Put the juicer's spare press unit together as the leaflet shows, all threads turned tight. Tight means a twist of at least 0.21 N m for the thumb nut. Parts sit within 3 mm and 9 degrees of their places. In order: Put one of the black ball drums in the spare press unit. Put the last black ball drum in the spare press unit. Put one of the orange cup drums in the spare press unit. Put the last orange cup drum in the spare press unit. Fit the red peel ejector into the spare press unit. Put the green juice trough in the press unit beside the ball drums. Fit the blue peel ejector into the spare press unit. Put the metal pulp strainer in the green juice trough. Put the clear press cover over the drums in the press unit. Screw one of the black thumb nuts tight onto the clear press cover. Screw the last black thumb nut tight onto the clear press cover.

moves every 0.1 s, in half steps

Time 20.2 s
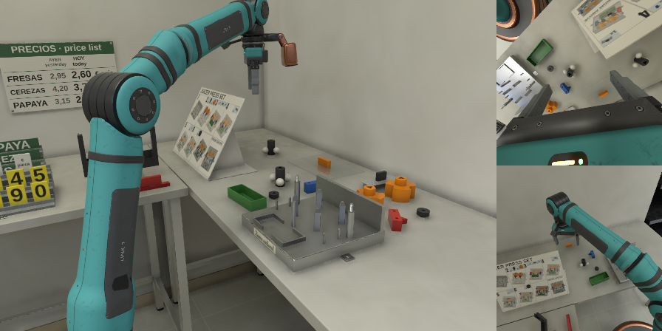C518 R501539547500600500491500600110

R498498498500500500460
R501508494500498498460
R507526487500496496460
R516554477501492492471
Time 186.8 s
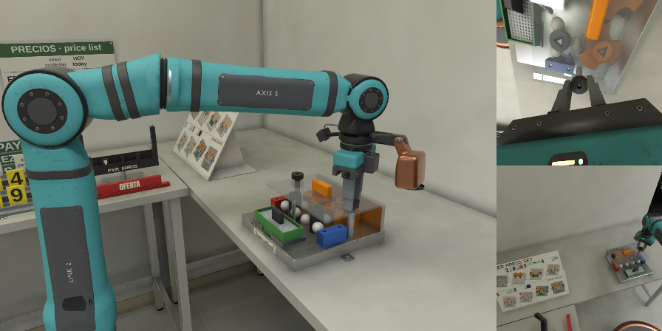C518 R552587434499600501569500573029

R501498499499638499500
R501498498498638499500
R501498498500638500500
R500498498500638500500
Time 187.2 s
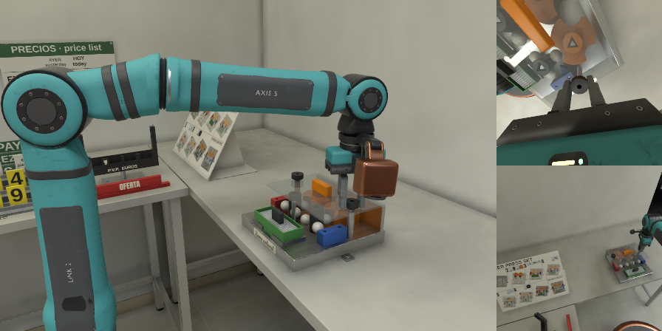C518 R552587434500600500600500500029

R500498498500636500500
R500498498500636502500
R499498498501622502500
R499498498500602500510
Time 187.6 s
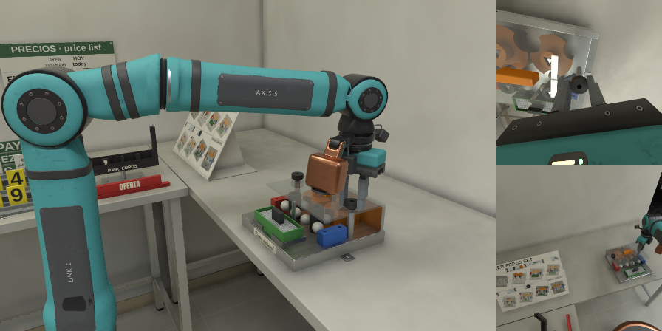C518 R552587434500600500570500429029

R499498499500568500509
hold
R498496499502496501500
R498496499500462500500
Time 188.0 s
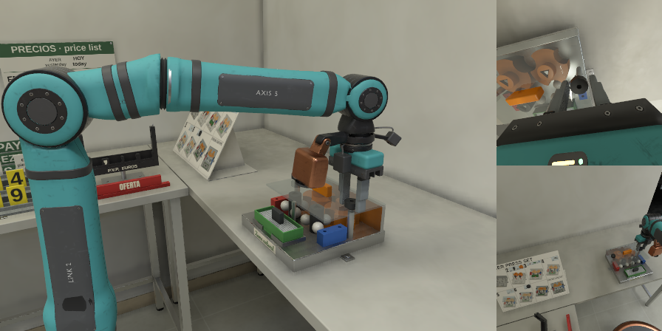C518 R552587434500600500547500412038

R498498499500426500500
R497498501500394500500
R497498500500374500500
R499498499500364500500
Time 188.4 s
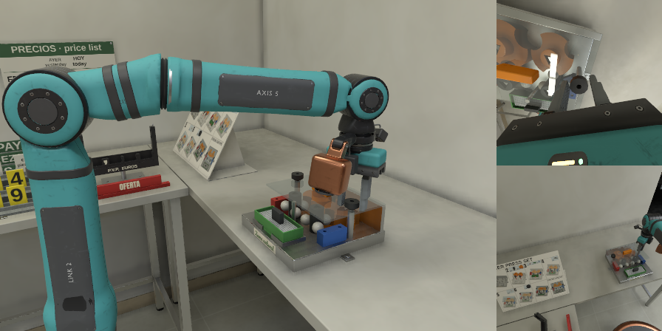C518 R552587434500600500585501448038

R497498499499362498500
R497498499499362498500
R498498500500364498500
R498498500500364500500
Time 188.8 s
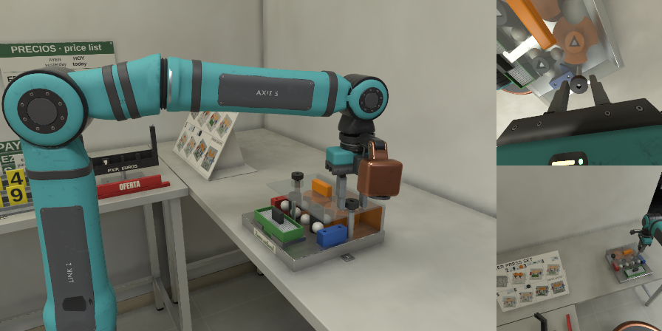C518 R552587434500600500597500526038

R498498499500364500500
R498498499500362500500
R498496499501362498500
R499496498502362499500
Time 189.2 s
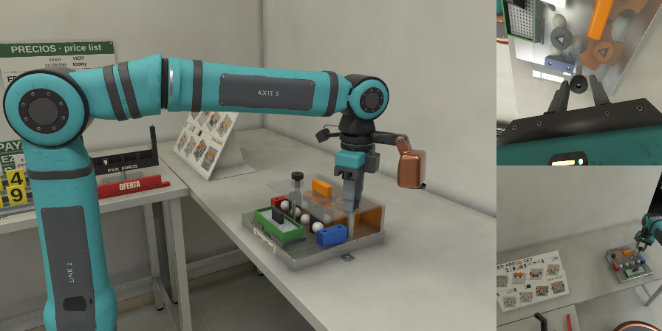C518 R552587434499600500548500588038

R497498499502364499500
R497498499499364498500
R498498500500364498500
R498496500500362498500
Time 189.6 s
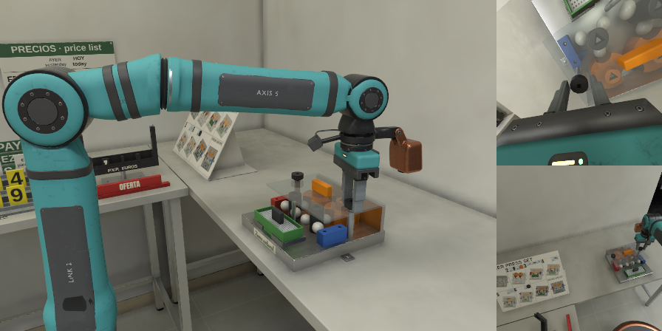C518 R552587434500600500470500596038

R498498499500362500500
R498498499500362500500
R498498499500364500500
R499498498500364500500
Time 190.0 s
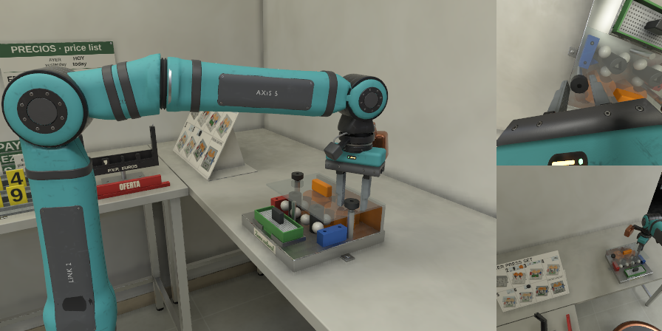C518 R552587434500600500410500544038

R497498499500364500500
R498498499500362500500
R498498500500362500500
R498498500500362500500
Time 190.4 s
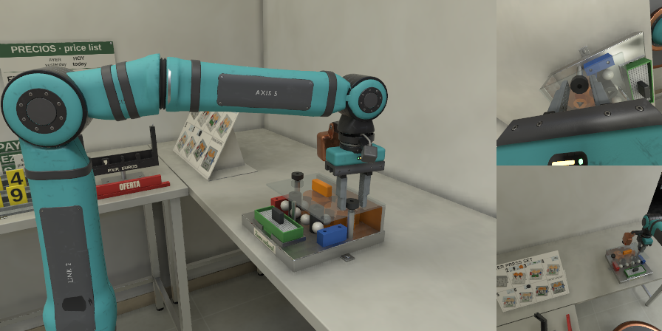C518 R552587434500600500403500476038

R498498499500364500500
R498498499499364502500
R499496499499370501500
R500498500498390501500
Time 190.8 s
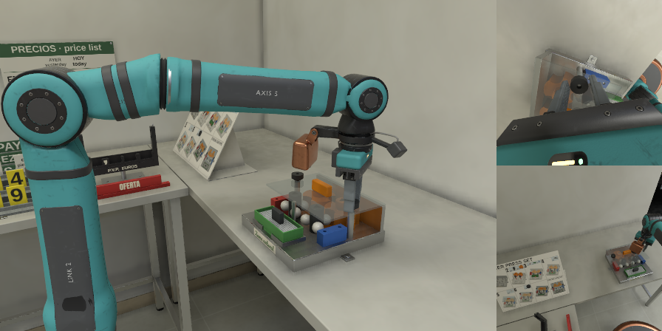C518 R552587434500600500450500413038

R498498501500418500488
R498498501500452500500
hold
hold
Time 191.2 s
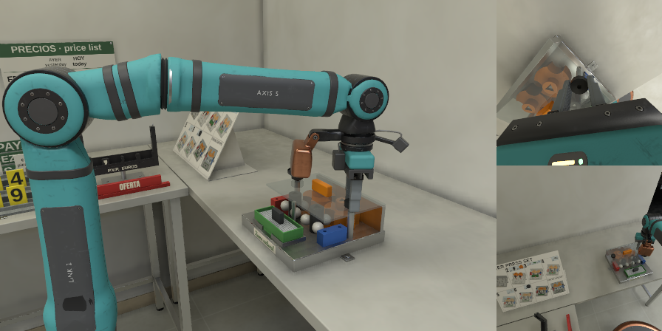C518 R552587434499600500496500400029

hold
R498496500500500500496
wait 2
R498496500500526500500
R498496500500554500500
R498498500500590500500
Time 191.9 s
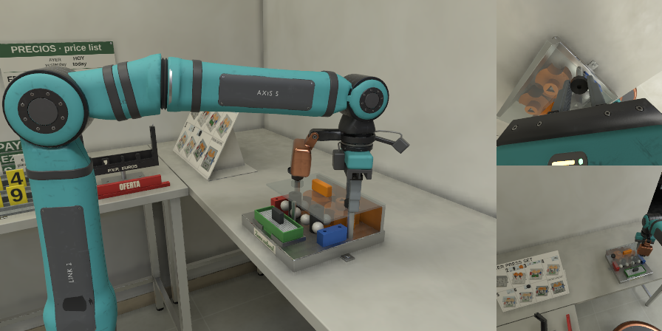C518 R552587434500600500484500401029

R498498500500614500500
R498498501500630500500
R498498501500636500500
R498498501500638500500
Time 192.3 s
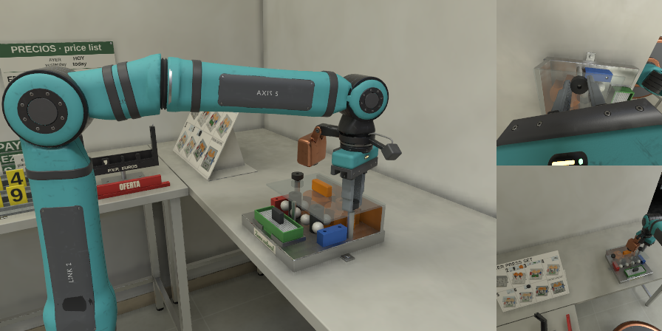C518 R552587434500600500424500435029

R499498502500638500500
R499498502500638500500
R499498502500636500500
R500498500500636498500
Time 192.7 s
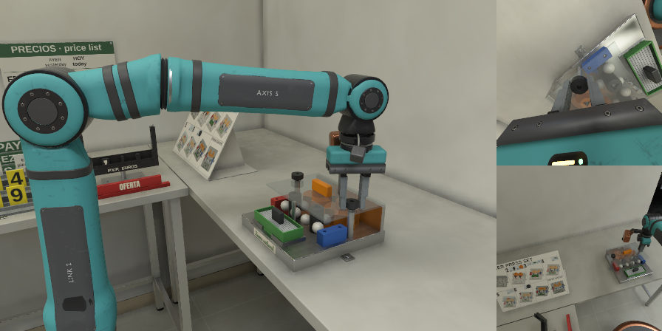C518 R552587434499600500401499511029

R500498500500638498500
R500498500501638497500
R500498500501638497500
R500498500499636498500
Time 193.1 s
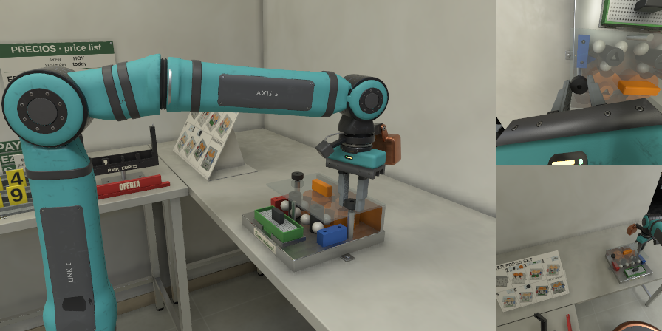C518 R552587434499600500439499579029

R500498500500614500500
R500498500500584500500
R502498501501560498500
R502498500500548498500
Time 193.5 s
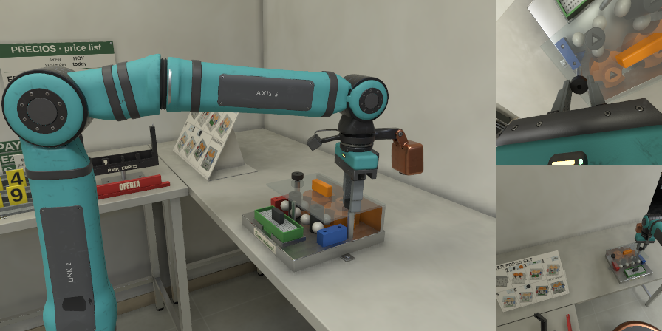C518 R552587434499600500492500600029

R502498500500546498500
R502498500500546498500
R502498500500558498500
R502498500500584500500
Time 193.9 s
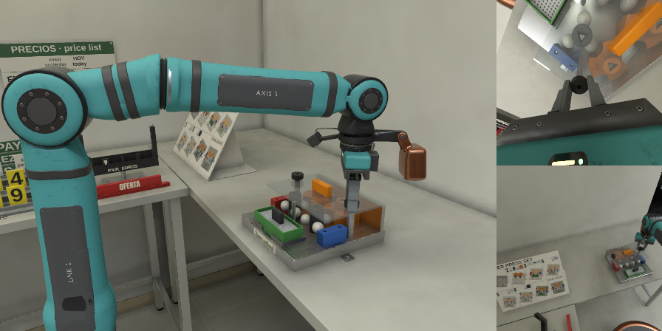C518 R552587434499600500520500598029

R502498500500612500500
R502498499500630500500
R502498499499636498500
R502498499499638498500
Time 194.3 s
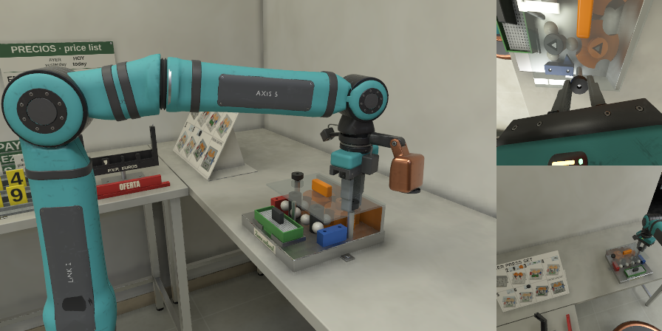C518 R552587434500600501578500562029

R501498498498636499500
R501498498500616500500
R501498498500588500500
R500498498500562500500
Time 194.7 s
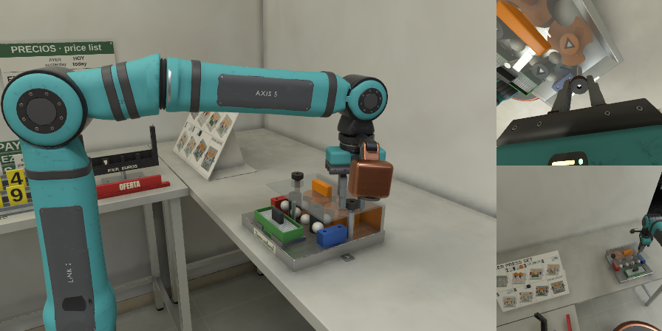C518 R552587434500600500600500496029

R500498498500550500500
R500498498500546500500
R500498498500546500500
R499498498500554500500
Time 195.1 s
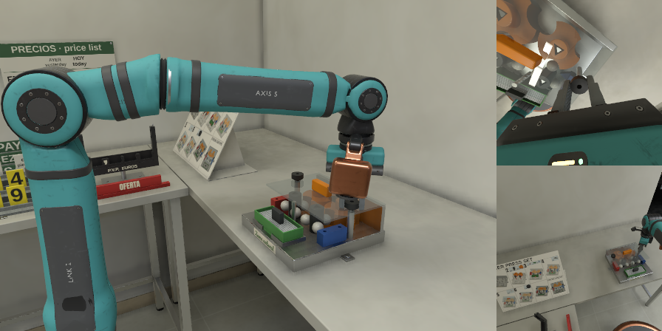C518 R552587434500600500595500468029

R499498498500582500500
R499498498500606500500
R499498498500606500500
R499498498500586500510
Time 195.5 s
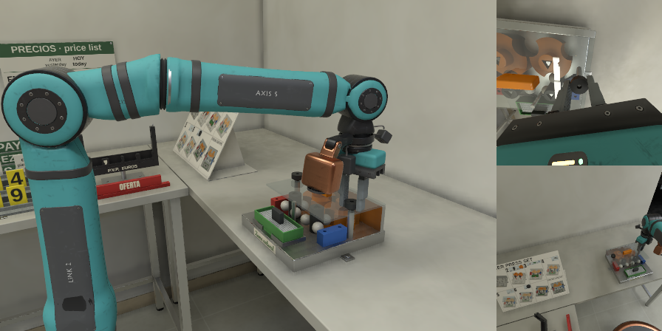C518 R552587434500600500571500429029

R498498499500552500509
R498496499500526500500
hold
hold
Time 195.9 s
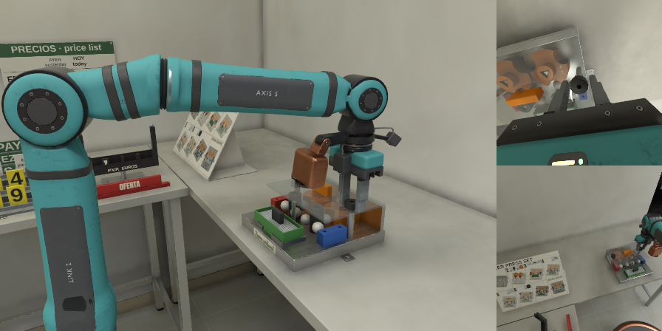C518 R552587434500600500545500411038

R498498499
R498498499500494500500
R498498499500474500500
R498498499500448500500
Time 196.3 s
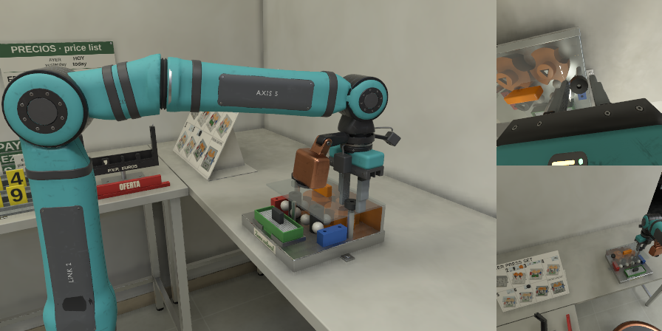C518 R552587434500600500552500415038

R498498499500412500500
R498498499500386500500
R497498500500370500500
R497498500500364500500
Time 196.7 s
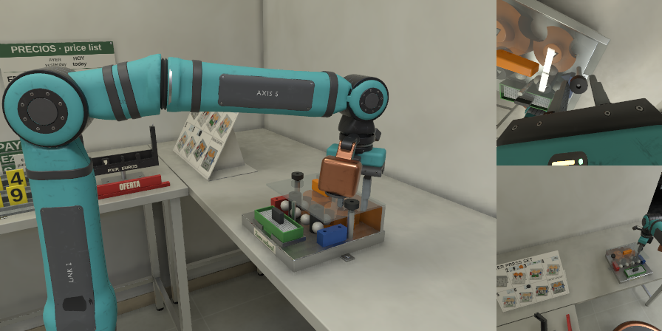C518 R552587434500600500593500464038

R497498499500362500500
R498498499500362500500
R498498500500364498500
R498498500500364498500
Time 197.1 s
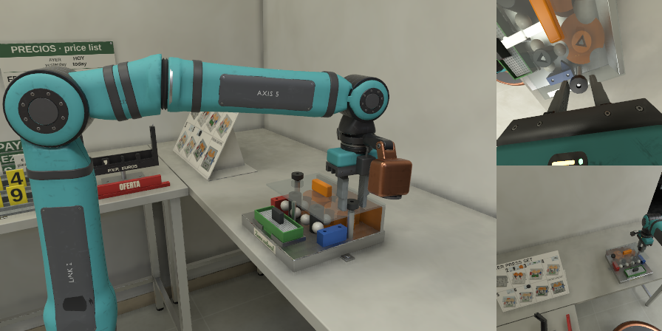C518 R552587434499600500591500542038

R498498499501364498500
R498498499500362500500
R499498499500362500500
R497496500500362500500
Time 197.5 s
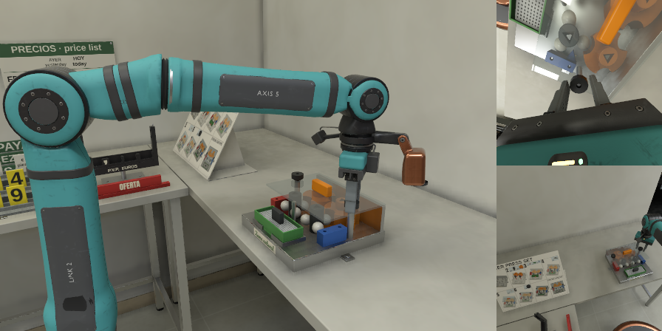C518 R552587434499600500532500595038

R497496499502364499500
R498496500502364498500
R498498500500364498500
R498498500500362498500
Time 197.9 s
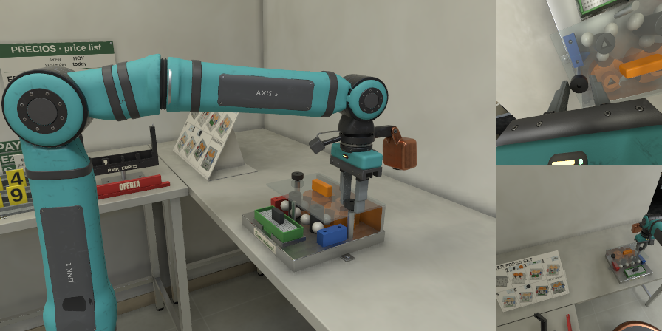C518 R552587434500600500454500589038

R498498499500362500500
R498498499500362500500
R499498499500364500500
R497498499500364500500
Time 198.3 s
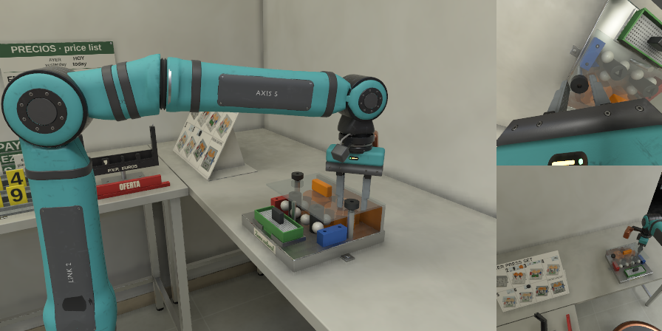C518 R552587434500600500407500537038

R497498499500364500500
R498498500500362500500
R498498500500362500500
R498498500500362500500
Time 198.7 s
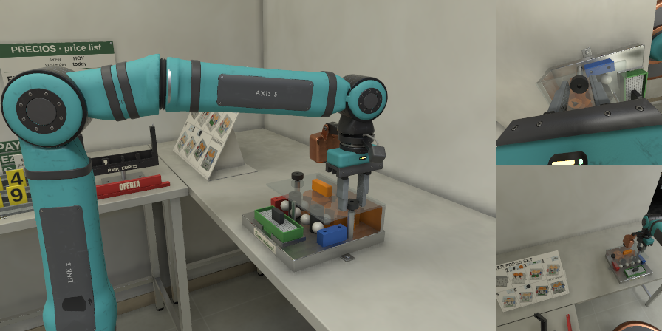C518 R552587434500600500414500450038

R498498499500364500500
R498498499500364500500
R499498499499378501500
R499498498498398501462
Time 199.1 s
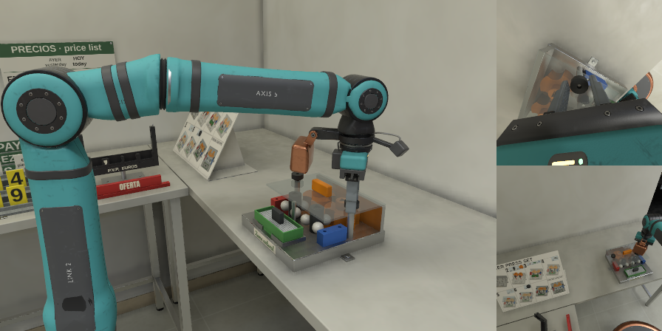C518 R552587434500600500473500404038

R500498500498432501500
R498496500500464500500
hold
hold
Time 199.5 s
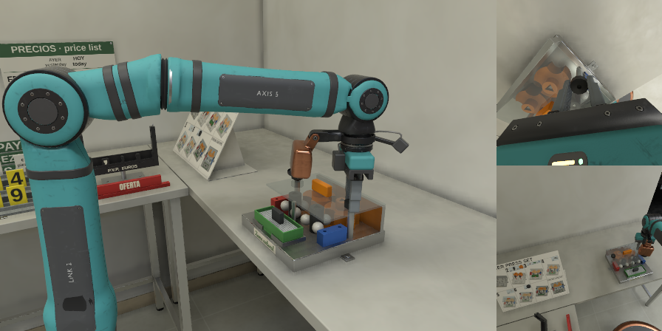C518 R552587434500600500495500400029

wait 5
R498496500500522500500
R498496500500548500500
R498496500500584500500
R498496500500610500500
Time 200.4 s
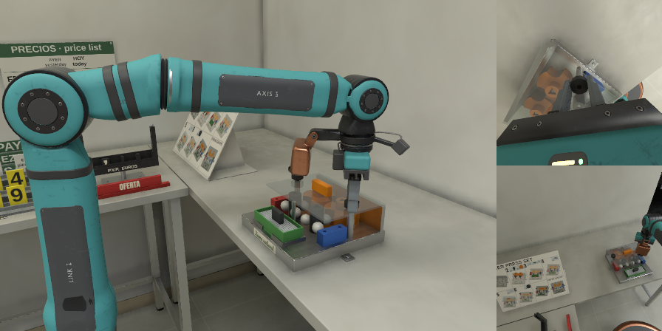C518 R552587434500600500473500404029

R498496501500626500500
R497496499500634500500
R497496500500634500500
R497496500500636500500
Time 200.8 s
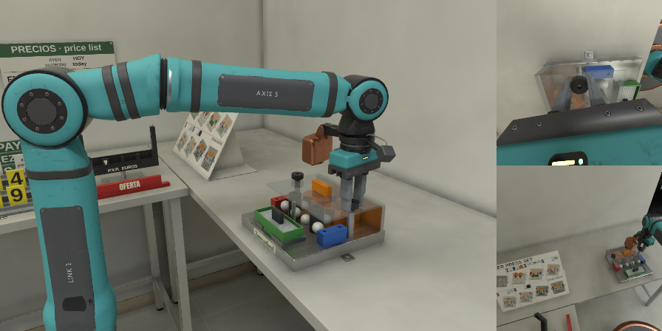C518 R552587434500600500414500449029

R497496501500634500500
R497496501500634500500
R498496502500634500500
R498496502500636500500
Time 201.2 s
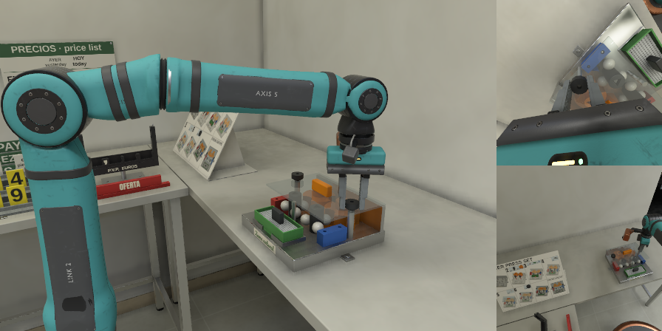C518 R552587434500600500403500525029

R498496501500636500500
R498496501500636500500
R498496501500634500500
R500496500500634500500
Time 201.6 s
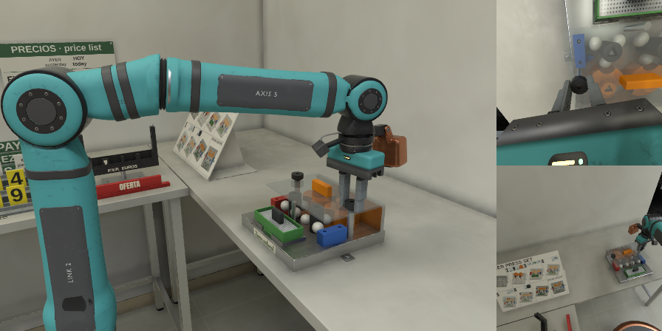C518 R552587434500600500451500587029

R500496500500634500500
R500496500500636500500
R500496500500636500500
R500496500500630500500
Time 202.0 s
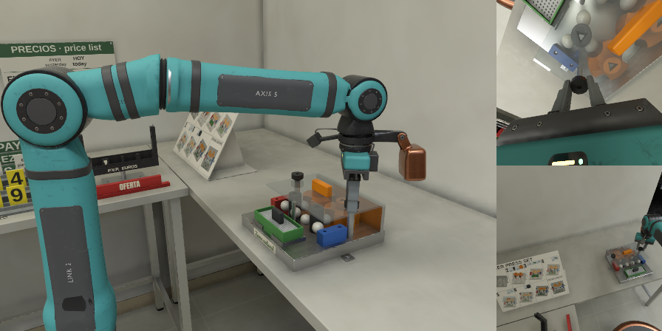C518 R552587434500600500527500596029

R500496500500606500500
R500496500500580500500
R500496500500558500500
R499496499500550500500
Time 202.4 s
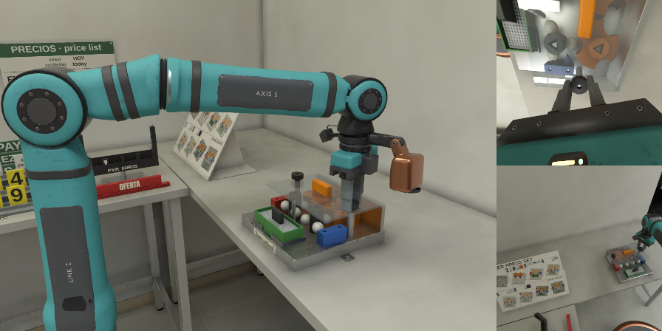C518 R552587434500600500573500568029

R499496499500548500500
R498496499500550500500
R498496499500550500500
R498496499500550500500
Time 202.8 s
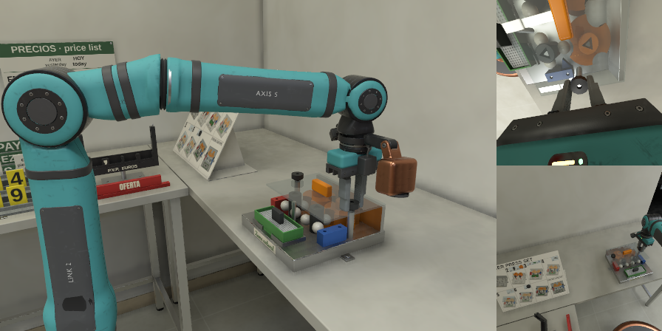C518 R552587434500600500590500544029

R498496499500548500500
R499496497500548500500
R499496497500548500500
R499496498500550500500
